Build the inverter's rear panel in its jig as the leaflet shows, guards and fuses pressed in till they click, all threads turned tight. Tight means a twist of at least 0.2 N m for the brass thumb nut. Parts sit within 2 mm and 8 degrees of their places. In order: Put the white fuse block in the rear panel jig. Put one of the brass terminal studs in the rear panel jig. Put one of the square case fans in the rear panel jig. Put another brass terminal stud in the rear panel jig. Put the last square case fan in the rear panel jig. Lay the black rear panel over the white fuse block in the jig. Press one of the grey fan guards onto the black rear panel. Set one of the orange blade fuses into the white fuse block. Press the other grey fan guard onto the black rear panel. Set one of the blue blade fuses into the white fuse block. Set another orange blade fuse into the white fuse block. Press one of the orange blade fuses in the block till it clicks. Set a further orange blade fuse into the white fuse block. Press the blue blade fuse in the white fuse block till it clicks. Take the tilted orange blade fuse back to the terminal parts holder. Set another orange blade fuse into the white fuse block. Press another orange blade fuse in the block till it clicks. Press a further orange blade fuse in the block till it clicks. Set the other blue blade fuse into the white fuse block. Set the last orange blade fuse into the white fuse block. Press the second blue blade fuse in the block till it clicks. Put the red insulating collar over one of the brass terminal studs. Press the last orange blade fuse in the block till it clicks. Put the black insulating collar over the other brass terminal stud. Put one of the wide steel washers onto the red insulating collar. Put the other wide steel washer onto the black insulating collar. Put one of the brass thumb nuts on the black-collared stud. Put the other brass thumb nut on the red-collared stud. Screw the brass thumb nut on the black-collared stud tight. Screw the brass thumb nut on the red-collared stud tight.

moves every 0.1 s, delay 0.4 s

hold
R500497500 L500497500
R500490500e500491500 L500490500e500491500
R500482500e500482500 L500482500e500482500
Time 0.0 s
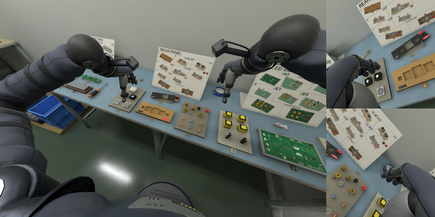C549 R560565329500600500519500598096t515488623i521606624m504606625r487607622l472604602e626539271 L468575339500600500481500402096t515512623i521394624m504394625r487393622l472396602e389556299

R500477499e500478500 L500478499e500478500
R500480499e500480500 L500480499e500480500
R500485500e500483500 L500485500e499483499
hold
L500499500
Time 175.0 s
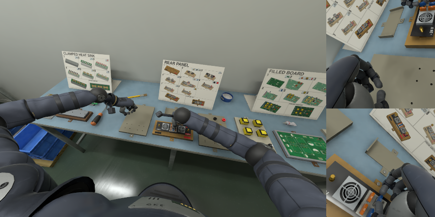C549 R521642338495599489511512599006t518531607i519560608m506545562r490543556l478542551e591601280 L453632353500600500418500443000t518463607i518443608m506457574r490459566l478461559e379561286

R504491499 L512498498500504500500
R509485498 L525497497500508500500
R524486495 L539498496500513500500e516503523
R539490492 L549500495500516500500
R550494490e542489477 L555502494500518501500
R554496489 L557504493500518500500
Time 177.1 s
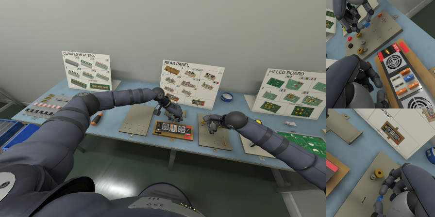C549 R571638328495599489510512599006t518531607i519560608m506545564r490543557l478542552e628589251 L522642345500600500402500518000t518463607i518443608m506457574r490459566l478461559e429576320

L499507500
L500513500
L500513500
L500509499
L500505498
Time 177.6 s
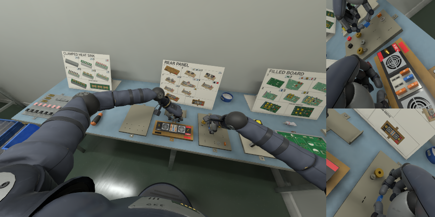C549 R571638328495599489510512599006t518531607i519560608m506545564r490543557l478542552e628589251 L522643345500600500402500518000t518463607i518443608m506457574r490459566l478461559e429577319

L500502497
Ri500496498 L499500497
L499500498
hold
L500500498
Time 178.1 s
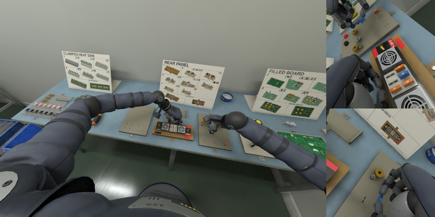C549 R571638328495599489510512599006t518531607i519560608m506545564r490543557l478542552e628589251 L522647344500600500402500518000t518463607i518443608m506457574r490459566l478461559e430579319

hold
hold
L500499502
L500499503e501496502
Re501497502 L500497504
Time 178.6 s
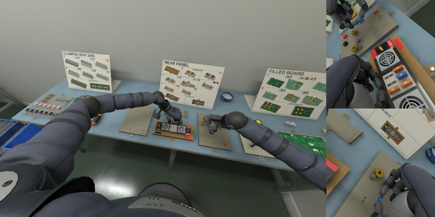C549 R571638328495599489510512599006t518531607i518560608m506545564r490543557l478542552e628589251 L521648343500600500402500518000t518463607i518443608m506457574r490459566l478461559e429579319

L501494503
L501488502
R500500500 L500485501
L499489500
L500496500
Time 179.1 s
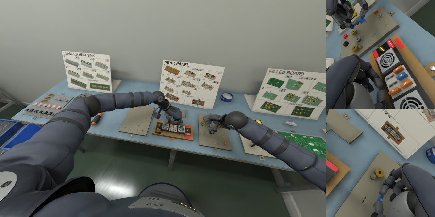C549 R571637328495599489510512599006t518531607i518560608m506545564r490543557l478542552e628588251 L521646345500600500402500518000t518463607i518443608m506457574r490459566l478461559e430578319

hold
hold
R490497501501500500500 L490494501500497500500
R480494503 L478487502500493500500
R468494506502500499500 L463485504500488500500
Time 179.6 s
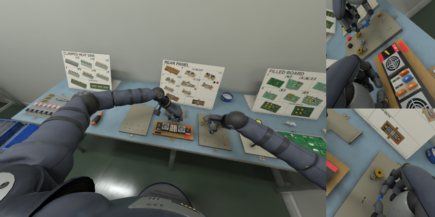C549 R571637328495599489510512599006t518531607i518560608m506545564r490543557l478542552e628588251 L522642345500600500402500518000t518463607i518443608m506457574r490459566l478461559e429576320

R459497508503501499500 L452487505500484500500e455485485
R454499508504501500500 L446490506500483500500e452484480
R453500508504500500500 L445491506500482500500e452486475
R452501509504500499500 L444492506500482500500e455488472
R451501509504500499500 L444493506500482500500e459488470
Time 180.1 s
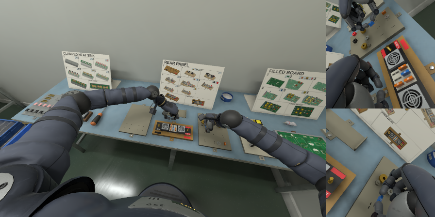C549 R561636330495599491511510599006t518531607i518560608m506545564r490543557l478542552e621593259 L510637346500600500400500505000t518463607i518443608m506457574r490459566l478461559e414571316

R452503509504500500500 L444495506499482500500e463488469
R455505508504500500500 L444496506499481500500
R463508506504501500500 L446497506500482500500
R472511504503501500500t499504497 L451498505500484500500
R485514502 L461501504500487501500
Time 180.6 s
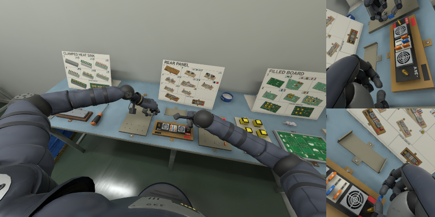C549 R533636336496600499511502599006t518531607i518560608m506545564r490543557l478542552e603600273 L478633350500600500405500468000t518463607i518443608m506457574r490459566l478461559e391564300

R496515501e497502499 L473503503500491501500
R501510501 L486503502
L496501501500498500500
L500500500
hold
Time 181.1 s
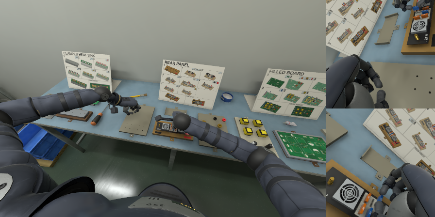C549 R520643338496600502512498599006t518532607i518560608m506545564r490543557l478542552e592604277 L455632352500600500417500444000t518463607i518443608m506457574r490459566l478461559e380561287

hold
hold
hold
R500502499501500503500
R501503499501500506500
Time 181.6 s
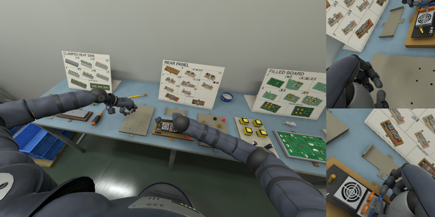C549 R520644338496600503512498599006t518532607i518560608m506545564r490543557l478542552e592604276 L453633353500600500418500443000t518463607i518443608m506457574r490459566l478461559e379561286

hold
R502502500
R500502499
hold
R500502500495500501500
R501502502490500502500
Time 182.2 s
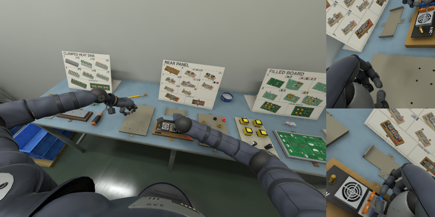C549 R520644338490599504512498599006t518532607i518560608m506545564r490543557l478542552e594605274 L453633353500600500418500443000t518463607i518443608m506457574r490459566l478461559e379561286

R501502502491501501500
R500502501495500500500
R500502500498500500500
hold
hold
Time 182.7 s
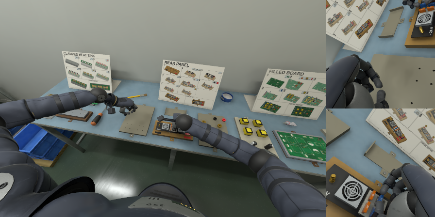C549 R521645338489599495512506599006t518532606i518561608m506545564r490543557l478542552e593605276 L453633353500600500418500443000t518463607i518443608m506457574r490459566l478461559e379561286

R500502500499500500500t500505497i501492497m500500501l501499501
Rt500509495i502488495l500499500
R500503500498500500500t500510495i502488494m500500499
R501504500498500501500r499500499l500501499
R501506500498500501500
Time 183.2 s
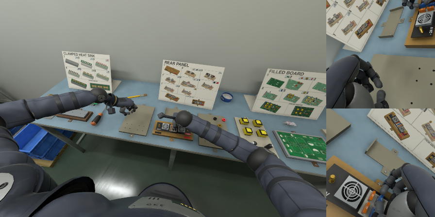C549 R520645338489599492513509599006t518532606i518561608m506545564r490543557l478542552e593604277 L453633353500600500418500443000t518463607i518443608m506457574r490459566l478461559e379561286

R501507500498500500500
R500507500
R500508500
hold
hold
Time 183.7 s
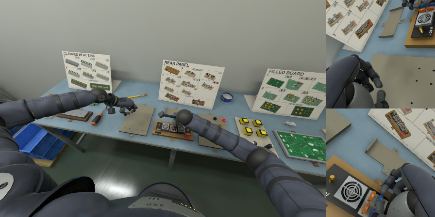C549 R521645339488599489512512598006t518532606i518561608m506545563r489543556l478542551e592604277 L453633353500600500418500443000t518463607i518443608m506457574r490459566l478461559e379561286

R500503499
R500501498
R500500499
hold
hold
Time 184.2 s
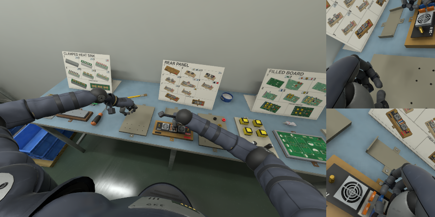C549 R521646339488599489513513598006t518532606i518560608m506545563r489543556l478542551e592604277 L453633353500600500418500443000t518463607i518443608m506457574r490459566l478461559e379561286

Rt500505497i501494497
Rt501500500i500499500
Rt500498500i500501500
Rt500497500i500503500
Rt499495502i499504500
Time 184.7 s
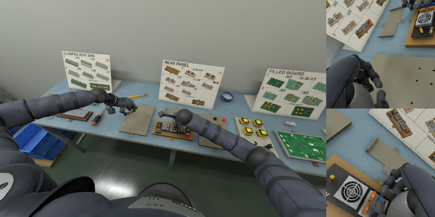C549 R521646338488599488513513598006t518532607i518560608m506545563r489543556l478542551e592604277 L453633353500600500418500443000t518463607i518443608m506457574r490459566l478461559e379561286

Rt499496500i499506500m500499503r500500502l500499501
Rm500500506r500498504l501497503
Ri500502500m500500506r500499503l500499503
R501496500m500500506r501497504l501499505
R502487499t500499500m500499505r501498504
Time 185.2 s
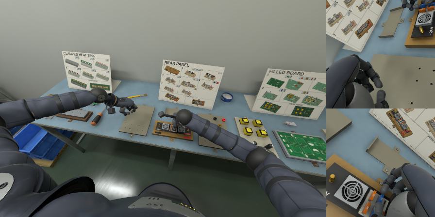C549 R521646338488599488513513598011t517528607i518565608m506544564r489543557l478542552e592604277 L453633353500600500418500443000t518463607i518443608m506457574r490459566l478461559e379561286

R509484496l501499504
R522489492501500499500t500501500m500500502r500500502l500500502
R536495488502500498500t500501500r500500502l500500502e532493484
R544498484502500498500
R548499482502500498500r500501501
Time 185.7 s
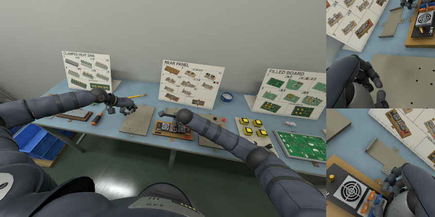C549 R522642337488599488512513598014t517526606i517567608m506543573r491539563l479539558e594603277 L453633353500600500418500443000t518463607i518443608m506457574r490459566l478461559e380561286

R548501482502500498500r500501501
R548502482502500498500
R548502482502500498500e536483465
R548503482502499497500
R549504482502499497500
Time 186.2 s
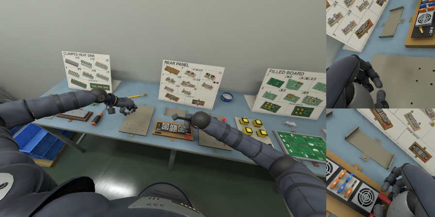C549 R545641330492599493513508599013t517527607i517567608m506543574r491540565l479539560e613599264 L453633353500600500418500443000t518463607i518443608m506457574r490459566l478461559e379561286

R549504482502500498500
R548505482502500498500
R546506483502500498500
R543507484502500498500
R536508487502500498500
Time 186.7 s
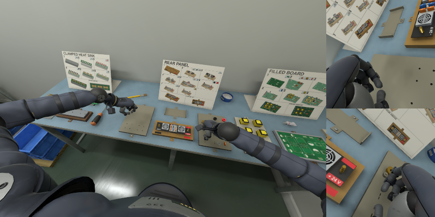C549 R568642321496600496513504599013t517527606i518567608m506543574r491540566l479539560e630589243 L453633353500600500418500443000t518463607i518443608m506457574r490459566l478461559e379561286

R526509490
R516507494
hold
R501501500
hold
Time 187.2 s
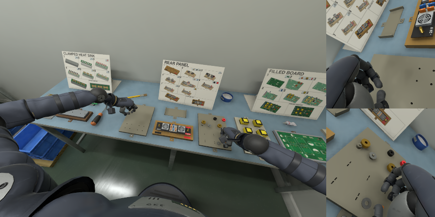C549 R592646313500600500512500599013t517527606i518567608m506543574r491540566l479539560e638578227 L453632353500600500418500443000t518463607i518443608m506457574r490459566l478461559e379561286

hold
R500504500500501500500
R500507500500502500500
R500509499
R500510500
R500508500e499501503
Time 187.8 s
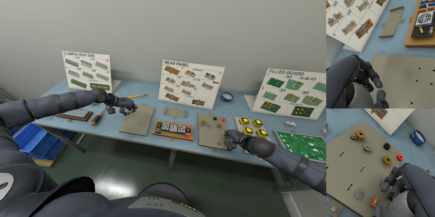C549 R593647312500600500513500599013t517527606i518567608m506543574r491540566l479539560e638577226 L453633353500600500418500443000t518463607i518443608m506457574r490459566l478461559e379561286

R500505500
R500502500
hold
hold
Rt500504500i500496500
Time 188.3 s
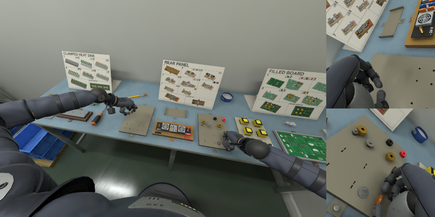C549 R593652312500600500514500599013t517527606i517567608m506543574r491540566l479539560e638579227 L453633353500600500418500443000t518463607i518443608m506457574r490459566l478461559e379561286

Rt500505500i500495500
Ri500495500
Ri500495500
Ri500495500
Rt500498499i500499499
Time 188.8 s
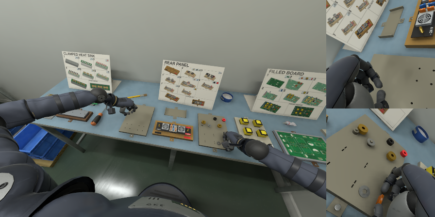C549 R593652312500600500514500599009t517530607i518564608m506543574r491540566l479539560e638579227 L453633353500600500418500443000t518463607i518443608m506457574r490459566l478461559e379561286

Rt501501498i501498498m500500498r500500498l500500498
Rt501502498m500500497r500500497
Rt501504499i501497499m500500497l501500497
R500498500m500500497r500500497
R500496500i500496499m500500497r500500497l501501498
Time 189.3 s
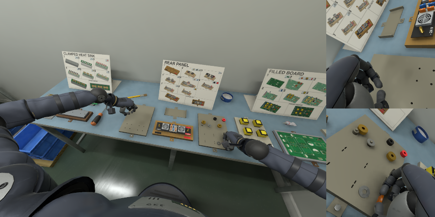C549 R593652312500600500514500599007t517530606i518561607m506543574r491540565l479539559e638579227 L453633353500600500418500443000t518463607i518443608m506457574r490459566l478461559e379561286

R500493500t500503499i500495499m500500497l500500498
R500490500m500500497r499500497l500500498
R500489500
R500490500i501496498m500500497r500501498l500501498
R500494500
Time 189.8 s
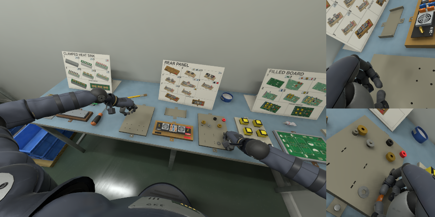C549 R593651312500600500514500599005t518532607i518560608m506544568r491540561l479540556e638578227 L453633353500600500418500443000t518463607i518443608m506457574r490459566l478461559e379561286

hold
Rm500501499r499501499l500501499
hold
R498499501
R490495503
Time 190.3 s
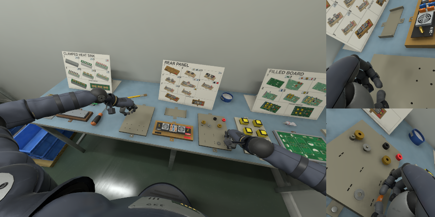C549 R593647312500600500514500599005t518532607i518560608m506544564r490541558l479541553e639577226 L453633353500600500418500443000t518463607i518443608m506457574r490459566l478461559e379561286

R479490507501500500500
R466488513
R456490517501500501500
R449492518501499501500e480529538
R448493518502499501500e475528540
R447493519e470528541
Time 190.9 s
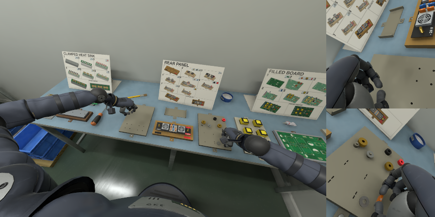C549 R585643315500600501514499599006t518532607i518560608m506545564r490542557l478541552e636582232 L453633353500600500418500443000t518463607i518443608m506457574r490459566l478461559e379561286

R447495519501499501500e466526541
R447496519502499501500e463523540
R447497519e461519538
R447498519502500501500
R448498519
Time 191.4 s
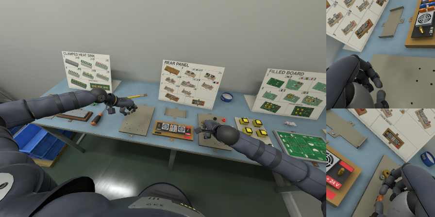C549 R557640325497600503513497599006t518532607i518560608m506545564r490542557l478541552e622596253 L453633353500600500418500443000t518463607i518443608m506457574r490459566l478461559e379561286

R454501516501499501500
R463504513502499501500
R479511507e482505508
R492515502e494503501
R500511501
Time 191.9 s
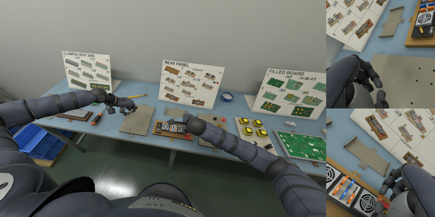C549 R530639335496600506512495599006t518532607i518560608m506545564r490542557l478541552e600605270 L453633353500600500418500443000t518463607i518443608m506457574r490459566l478461559e380561286

hold
hold
hold
hold
hold
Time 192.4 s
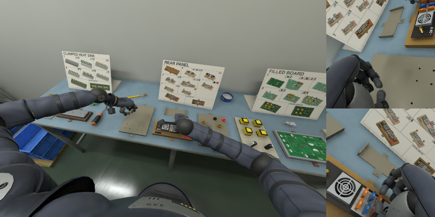C549 R524644337495600507512494599006t518532607i518560608m506545564r490542557l478541552e595607272 L453633353500600500418500443000t518463607i518443608m506457574r490459566l478461559e379561286

hold
R501501500500500501500
R501502500
R501502500500500501500
R501502500
hold
R500501499499500500500
